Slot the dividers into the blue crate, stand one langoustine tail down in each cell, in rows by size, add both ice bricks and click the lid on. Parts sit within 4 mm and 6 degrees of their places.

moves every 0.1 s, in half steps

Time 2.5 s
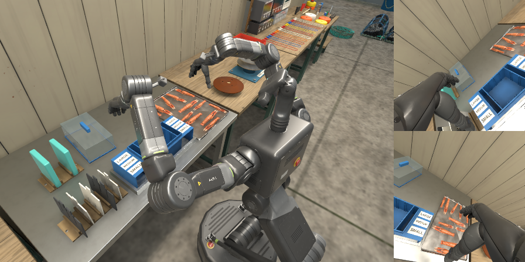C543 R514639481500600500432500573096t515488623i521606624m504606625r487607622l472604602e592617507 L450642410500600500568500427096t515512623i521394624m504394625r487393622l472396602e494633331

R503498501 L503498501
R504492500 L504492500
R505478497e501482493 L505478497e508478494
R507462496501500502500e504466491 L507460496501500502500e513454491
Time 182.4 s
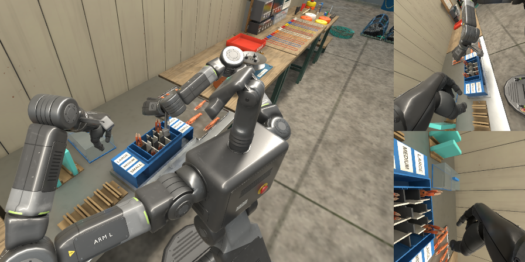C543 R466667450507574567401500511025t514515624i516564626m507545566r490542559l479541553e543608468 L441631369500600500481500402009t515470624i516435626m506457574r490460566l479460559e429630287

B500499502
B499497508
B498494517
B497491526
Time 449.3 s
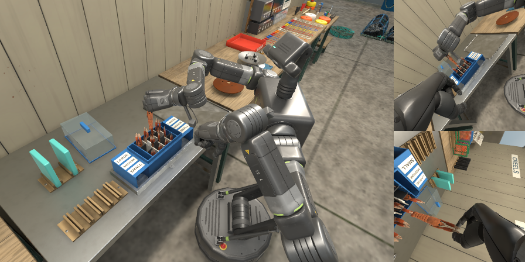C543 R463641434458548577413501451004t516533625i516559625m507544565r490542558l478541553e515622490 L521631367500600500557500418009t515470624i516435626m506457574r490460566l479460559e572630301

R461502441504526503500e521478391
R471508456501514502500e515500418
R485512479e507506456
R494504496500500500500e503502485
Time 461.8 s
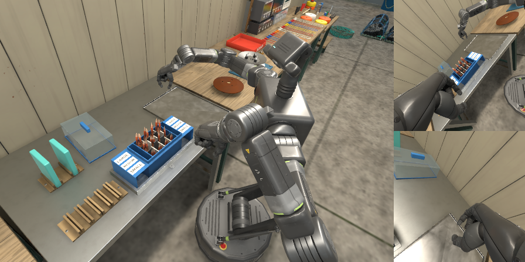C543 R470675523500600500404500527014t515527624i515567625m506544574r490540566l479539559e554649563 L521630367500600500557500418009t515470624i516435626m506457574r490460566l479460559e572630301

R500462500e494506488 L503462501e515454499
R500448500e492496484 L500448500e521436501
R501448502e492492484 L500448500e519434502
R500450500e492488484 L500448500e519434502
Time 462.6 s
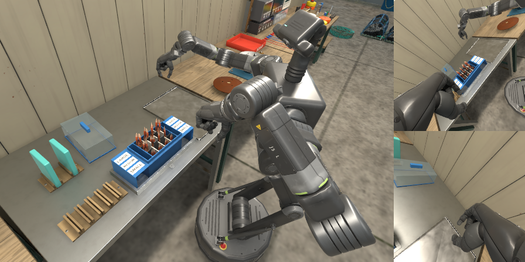C543 R470659523500600500404500527014t515527624i515567625m506544574r490540566l479539559e552646557 L521614367500600500557500418009t515470624i516435626m506457574r490460566l479460559e578608301

hold
hold
hold
hold
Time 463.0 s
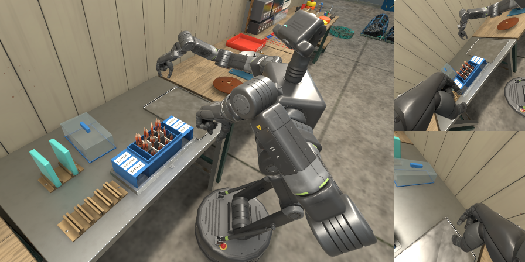C543 R470660522500600500404500527014t515527624i515567625m506544574r490540566l479539559e551647557 L521614367500600500557500418009t515470624i516435626m506457574r490460566l479460559e578608301

R501498502 B500501499
B500504495
B500509488
B500516480
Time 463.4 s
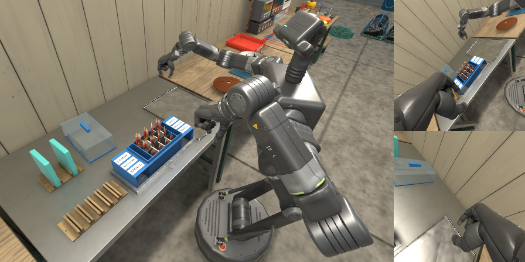C543 R472660524500600500404500529014t515527624i515567625m506544574r490540566l479539559e553647556 L520614367500600500555500417009t515470624i516435626m506457574r490460566l479460559e576608299

B499522472
B499528465
B500534458
B500539451
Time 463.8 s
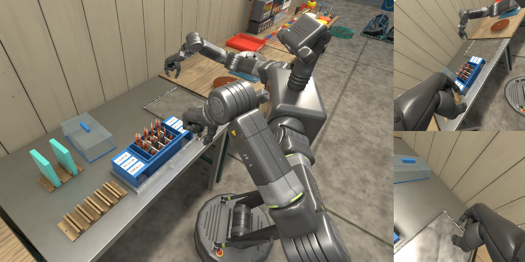C543 R481659523500600500408500539014t515527624i515567625m506544574r490540566l479539559e564647548 L511614363500600500546500411009t515470624i516435626m506457574r490460566l479460559e561608290

B500544445
B501548439
B502552434
B502555430
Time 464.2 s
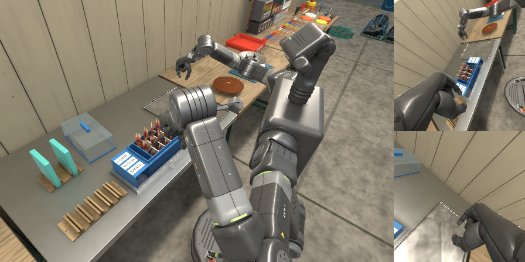C543 R496659522500600500417500556014t515527624i515567625m506544574r490540566l479539559e581647532 L496614358500600500528500404009t515470624i516435626m506457574r490460566l479460559e534608279

B501559425
B501562422
B502564420
B503565418
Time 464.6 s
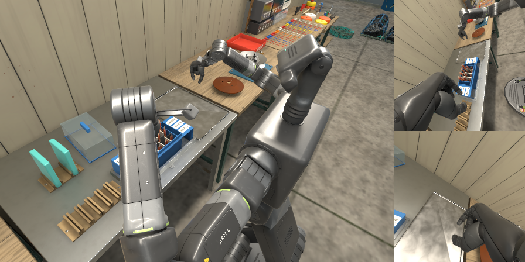C543 R514659515499600500432500573014t515527624i515567625m506544574r490540566l479539559e599647506 L477614356500600500506500400009t515470624i516435626m506457574r490460566l479460559e495608271

B503566416
B502567415
B502567416
B502565418
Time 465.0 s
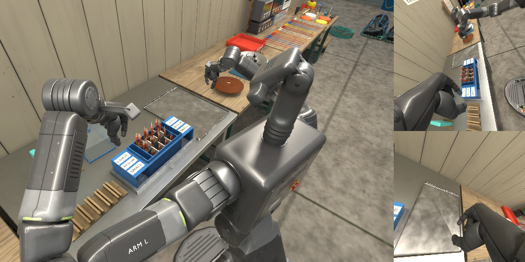C543 R531659505500600500452500588014t515527624i515567625m506544574r490540566l479539559e611647475 L455614360500600500481500402009t515470624i516435626m506457574r490460566l479460559e452608272

B502564419
B502561422
B502559426
B502557428
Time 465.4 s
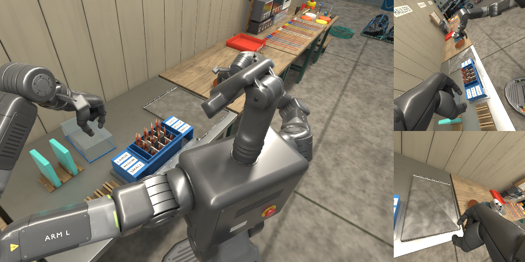C543 R544659492500600500473500596014t515527624i515567625m506544574r490540566l479539559e615647443 L437614368500600500459500409009t515470624i516435626m506457574r490460566l479460559e413608283

B501552434
B501549438
B500544444
B500539451
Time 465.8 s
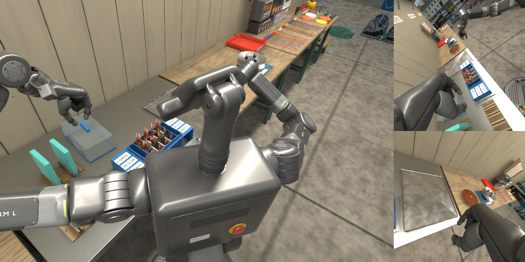C543 R551659480500600500491500600014t515527624i515567625m506544574r490540566l479539559e613647419 L424614377500600500443500418009t515470624i516435626m506457574r490460566l479460559e385608298

B500534457
B500529463
B500523471
B500517479
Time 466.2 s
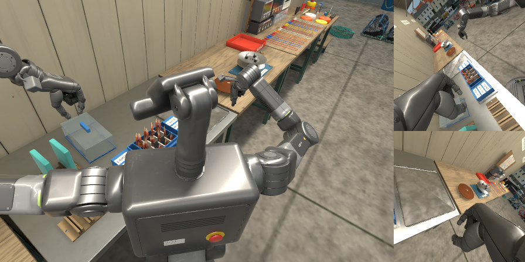C543 R555659472500600500501500600014t515527624i515567625m506544574r490540566l479539559e610647404 L418614383500600500435500424009t515470624i516435626m506457574r490460566l479460559e370608310

B500511487
B499504494
hold
hold
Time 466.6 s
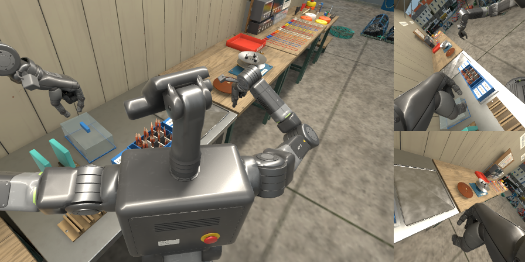C543 R556660471500600500503500600014t515527624i515567625m506544574r490540566l479539559e609647400 L417614384500600500434500425009t515470624i516435626m506457574r490460566l479460559e367608313

hold
hold
hold
hold
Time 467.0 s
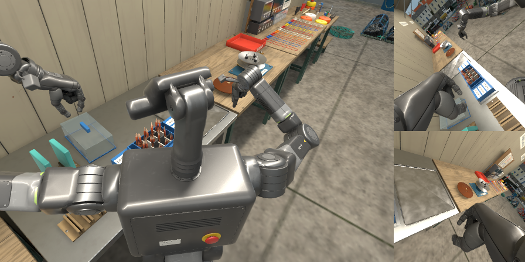C543 R556659471500600500503500600014t515527624i515567625m506544574r490540566l479539559e609647401 L417614384500600500434500425009t515470624i516435626m506457574r490460566l479460559e367608313

hold
hold
L488516508t500502500i499498499
L472538519t500506500i499494499
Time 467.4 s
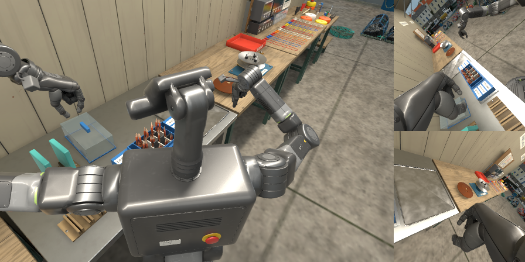C543 R556659471500600500503500600014t515527624i515567625m506544574r490540566l479539559e609647401 L416616385500600500434500425011t515471624i515435625m506457574r490460566l479460559e366609313

L454562528500498500500t500506500
L442576536i500496500
L437586539500496500500
L437586539
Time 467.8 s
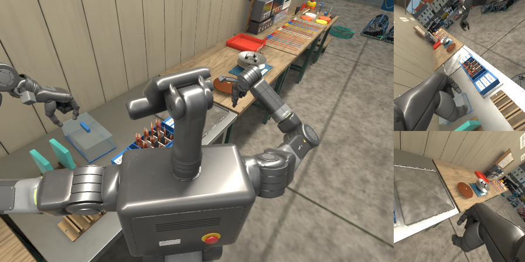C543 R555659471500600500503500600014t515527624i515567625m506544574r490540566l479539559e609647401 L404632392501600500436500423018t515476624i515430625m506457574r490460566l479460559e364628319

L439586538501496502500
L439584538501496502500e511568503
L439584538501496502500e512552501
L437584539501496502500
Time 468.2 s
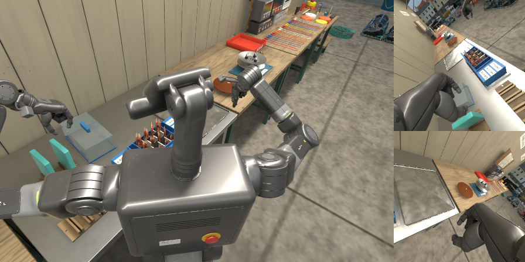C543 R556659471500600500503500600014t515527624i515567625m506544574r490540566l479539559e609647401 L391650401501600500438500422018t515476624i515430625m506457574r490460566l479460559e366644321

L437586539501496502500
L439584538
L442586536501496502500
L451584532
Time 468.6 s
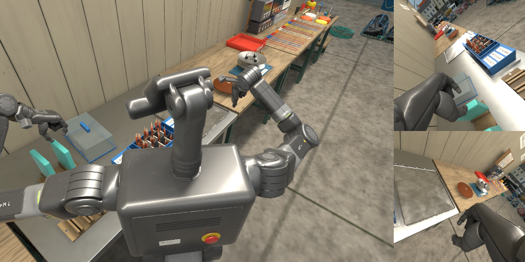C543 R556660471500600500503500600014t515527624i515567625m506544574r490540566l479539559e609647401 L378668408501600500440500420018t515476624i515430625m506457574r490460566l479460559e368651322

L468572521
L485554510
L496528502
L502510499
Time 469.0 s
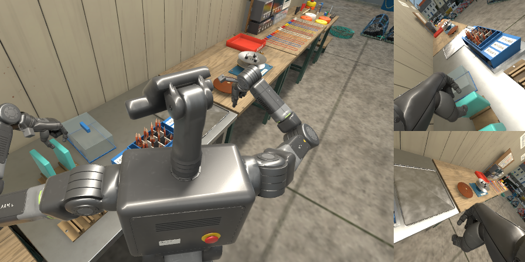C543 R555660471500600500503500600014t515527624i515567625m506544574r490540566l479539559e609647401 L375678411500600500440500420018t515476624i515430625m506457574r490460566l479460559e370656322

hold
hold
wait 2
L501496497
hold
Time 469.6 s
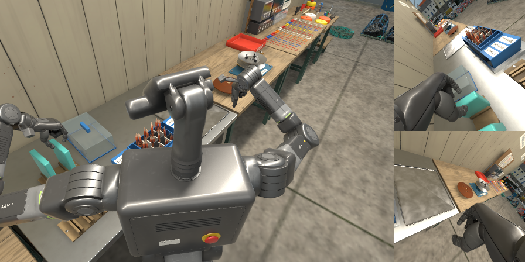C543 R556660471500600500503500600014t515527624i515567625m506544574r490540566l479539559e609647401 L375678410500600500440500420018t515476624i515430625m506457574r490460566l479460559e370656322

hold
hold
L503518501498498501500
L505536502498496501500
L504546500
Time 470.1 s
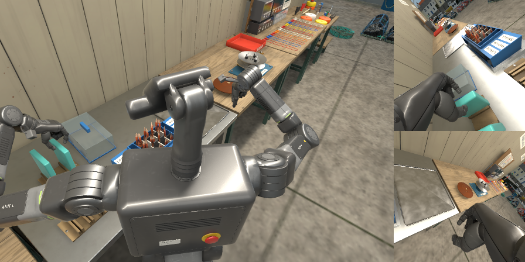C543 R556660471500600500503500600014t515527624i515567625m506544574r490540566l479539559e609647401 L375682411500600499441499419018t515476624i515430625m506457574r490460566l479460559e371657322

L504540498
L502524499
hold
hold
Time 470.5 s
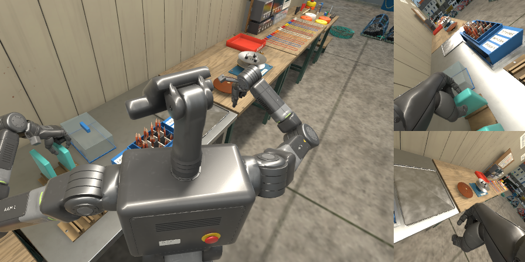C543 R556660471500600500503500600014t515527624i515567625m506544574r490540566l479539559e609647401 L375688411500600499441499419018t515476624i515430625m506457574r490460566l479460559e372660321

hold
Lt500495500i500503500
hold
Lt500495500i500503500
Lt500496500i500503500
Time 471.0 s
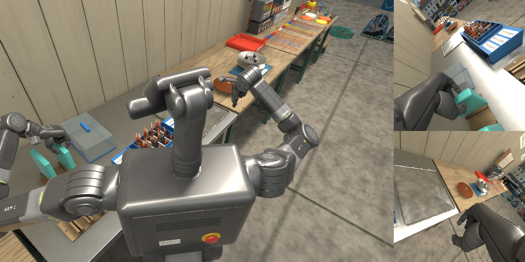C543 R556660471500600500503500600014t515527624i515567625m506544574r490540566l479539559e609647401 L375688411500600499441499419012t515471624i515433625m506457574r490460566l479460559e372660321

Lt500496500i500503500
Lt500496500i500504500
Lt500499500i500504500
Lt500496499i500504499
Lt501483494i502515495m500500497r500499498l500500499
Lt503472489i504525490r500500497l500500497
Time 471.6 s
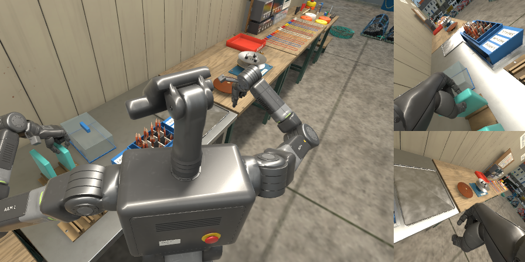C543 R556660471500600500503500600014t515527624i515567625m506544574r490540566l479539559e609647401 L375688411500600499441499419007t515468624i515436625m506457574r490460566l479460559e372660321

L502484499501500502500t504469486i505529487m500500497l501500497
L502460499502500504500m500500497r500500497
L504428498505500504500i506529487m500500497r500500497l501499498
L505402497506500508500t503471487m500500497l500500498
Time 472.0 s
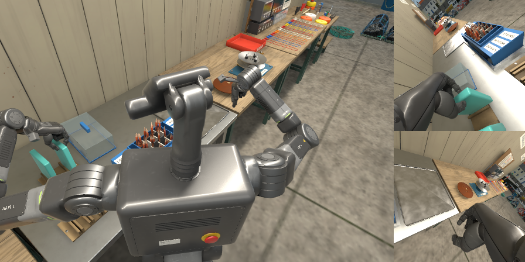C543 R555660471500600500503500600014t515527624i515567625m506544574r490540566l479539559e609647401 L375681411498600501441499419005t516466624i517436625m506456570r490460562l479460556e371657321

L506384495508500512500m500500497r500500497l500500498
L504378495508500512500m500500497l500500498
L505380497507500510500e479430506
L505384497506500508500m500500497r500499497l500499498e479418504
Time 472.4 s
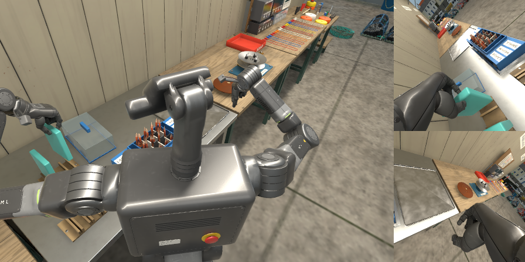C543 R555659471500600500503500600014t515527624i515567625m506544574r490540566l479539559e609647401 L375658411491599506441499419005t516467624i515436625m507456566r490460559l479460553e367646323

L509396500e483414497
L513422503500500500500e490438507
L516440505498500496500i506530487m500499498r499499499l500499499e497476529
L520446508497500495500
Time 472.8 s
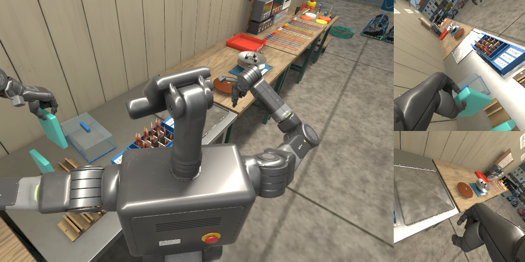C543 R555659471500600500503500600014t515527624i515567625m506544574r490540566l479539559e609647401 L377642411490599506441499419005t516467624i515436625m507456564r490459557l478459552e364633325

L539454516496500493500
L571470529495500489500t502471487m500499500r500498499
L597484540492500488500
L608492544491500487500
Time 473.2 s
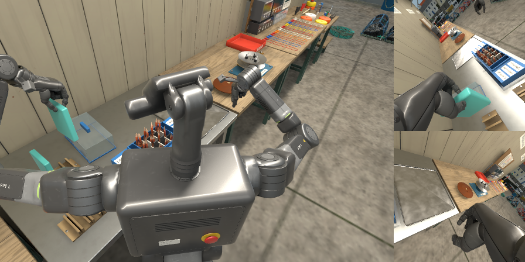C543 R555659471500600500503500600014t515527624i515567625m506544574r490540566l479539559e609647401 L390636416497600502441500419006t515467624i515436625m507455563r490457556l478458551e367638341

L608494544492500488500
L607496542492500488500
L607494542495500491500
L604494541497500495500
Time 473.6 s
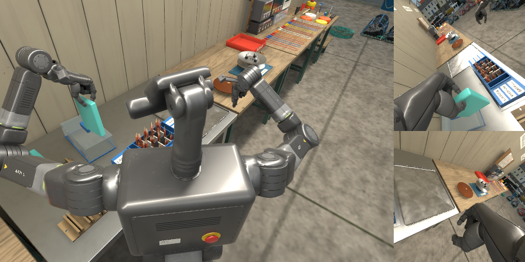C543 R556660471500600500503500600014t515527624i515567625m506544574r490540566l479539559e609647401 L411636426505600496441499419006t515467624i515436625m507455563r490457556l478458551e373641358

L606496540
L606496540
L606496540505500504500
L607494538508500507500
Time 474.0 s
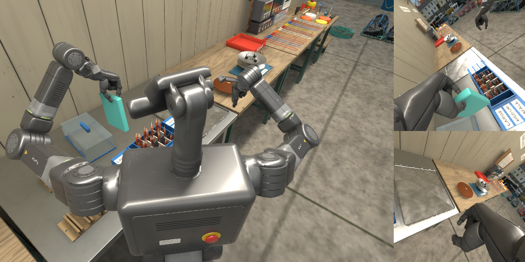C543 R556660471500600500503500600014t515527624i515567625m506544574r490540566l479539559e609647401 L433636435505600496441499419006t515467624i515436625m507455563r490457556l478458551e382641374

L609496537509500509500
L607496538511500512500
L608496539512500514500
L607494538512500514500
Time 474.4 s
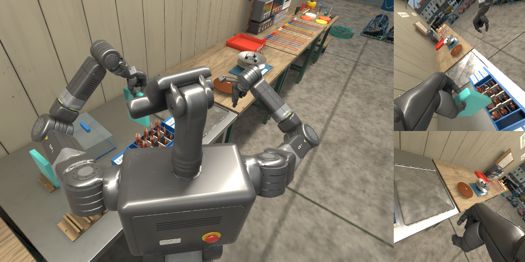C543 R556660471500600500503500600014t515527624i515567625m506544574r490540566l479539559e609647401 L455636443496600502441499419006t515467624i515436625m507455563r490457556l478458551e395638388

L607496538511500512500
L607496538511500512500
L602504538510500511500
L597518536508500507500
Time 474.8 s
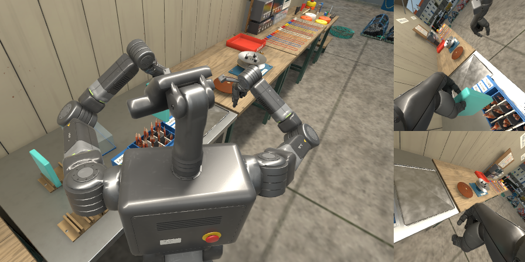C543 R556660471500600500503500600014t515527624i515567625m506544574r490540566l479539559e609647401 L476636452487599508441499419006t515467624i515436625m507455563r490457556l478458551e412634399

L574544527505500504500
L539574514
L509586504
L496572497502500499500
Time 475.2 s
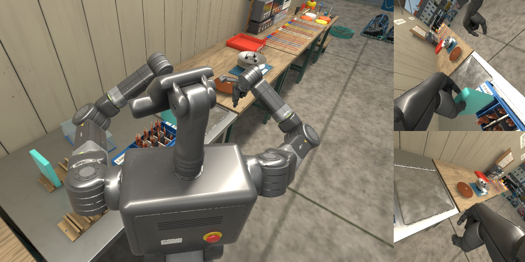C543 R556660471500600500503500600014t515527624i515567625m506544574r490540566l479539559e609647401 L487650457485598510441499419006t515467624i515436625m507455563r490457556l478458551e418640401

L495542496
L500516496
L501500497
hold
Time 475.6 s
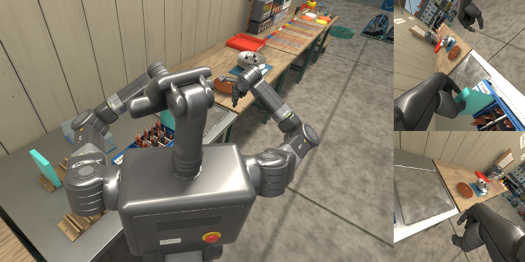C543 R556660471500600500503500600014t515527624i515567625m506544574r490540566l479539559e609647401 L487656456485598510441500419006t515467624i515436625m507455563r490457556l478458551e418644400

hold
hold
hold
L495496496
